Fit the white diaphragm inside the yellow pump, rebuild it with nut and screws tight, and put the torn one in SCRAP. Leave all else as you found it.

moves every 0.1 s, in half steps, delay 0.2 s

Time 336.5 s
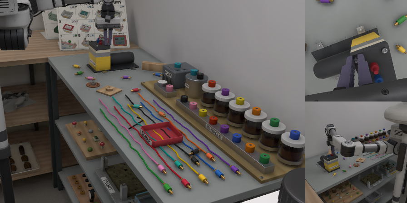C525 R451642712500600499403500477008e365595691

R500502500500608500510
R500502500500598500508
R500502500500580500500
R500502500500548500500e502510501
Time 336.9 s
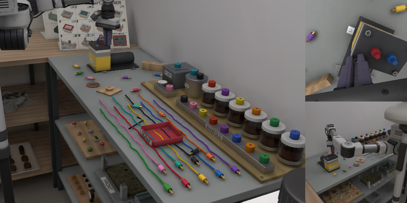C525 R451642712500600499417500556008e365597691

hold
hold
hold
hold
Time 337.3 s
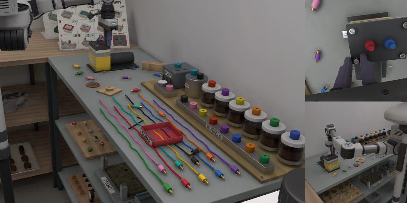C525 R451643712500600499445500583016e365598692

hold
R500500500500460500500
R500500500500420500500
R500500500500400500500
R500500500500392500500
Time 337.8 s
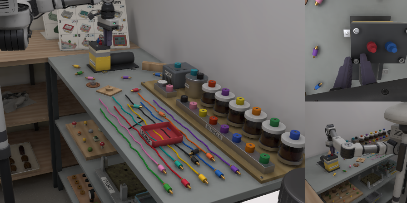C525 R451643712500600499429500570016e365598692

R500500500500388500500
R500500500500388500500
R500500500500390500500
R500500500500390500500
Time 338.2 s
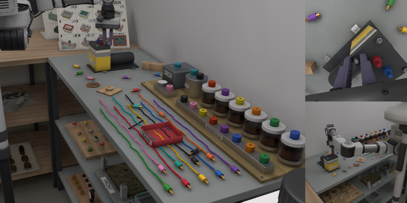C525 R451643712500600499400500497016e365596691

R500498500500388500500
R499498502501388498500
R499500502501388498500e494496499
R500500500500388500500
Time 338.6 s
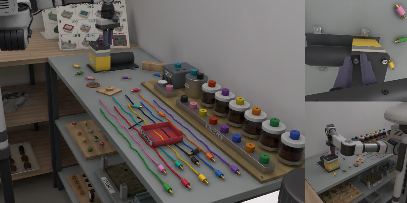C525 R451643712500600499435499424016e365593691

R501500498500388500500
R500500500500390500500
R500500500498390499500
R500500500500388500500
